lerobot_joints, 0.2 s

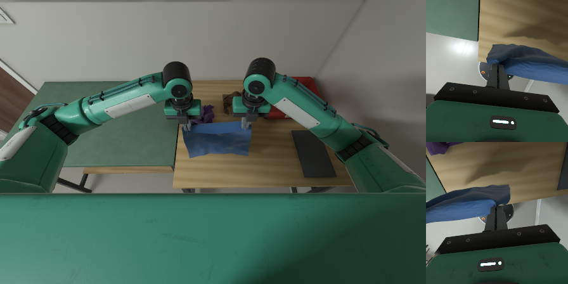R joints 49 29 -53 118 62 -116 70, 480 -118 320, 1 1 -100, 0 -100 -1, 2. L joints 61 31 -70 116 69 -105 78, 478 93 309, 0 1 -100, 1 -100 -1, 2. Torso joints 822. Base. Head 0 60. Camera 123 0 816, 50 0 -87, 0 -100 0
{"right_j1.pos": 48.7, "right_j2.pos": 29.2, "right_j3.pos": -53.4, "right_j4.pos": 118.3, "right_j5.pos": 61.8, "right_j6.pos": -115.5, "right_j7.pos": 70.4, "right_grip.pos": 2, "left_j1.pos": 60.6, "left_j2.pos": 31.1, "left_j3.pos": -69.5, "left_j4.pos": 116.3, "left_j5.pos": 68.8, "left_j6.pos": -104.7, "left_j7.pos": 78.4, "left_grip.pos": 2, "t1.pos": 822.0, "forward.pos": 0.0, "left.pos": 0.0, "turn_left.pos": 0.0, "pan.pos": 0.0, "tilt.pos": 59.9}

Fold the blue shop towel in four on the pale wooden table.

{"right_j1.pos": 53.6, "right_j2.pos": 30.2, "right_j3.pos": -54.9, "right_j4.pos": 118.6, "right_j5.pos": 66.9, "right_j6.pos": -115.5, "right_j7.pos": 72.8, "right_grip.pos": 0, "left_j1.pos": 67.4, "left_j2.pos": 31.6, "left_j3.pos": -72.9, "left_j4.pos": 116.4, "left_j5.pos": 74.7, "left_j6.pos": -102.7, "left_j7.pos": 80.5, "left_grip.pos": 1, "t1.pos": 822.0, "forward.pos": -0.1, "left.pos": 0.0, "turn_left.pos": 0.0, "pan.pos": 0.0, "tilt.pos": 60.0}
